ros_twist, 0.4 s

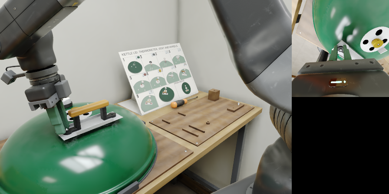R 439 348 153, -7 -14 -99, 89 -45 0, 17. Camera -78 359 410, 84 -40 -36, -44 -90 -2

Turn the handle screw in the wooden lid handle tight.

twist: {linear: {x: 0.001, y: 0.000, z: 0.002}, angular: {x: 0.00, y: 0.01, z: -0.01}}
gripper: {position: 0.022}
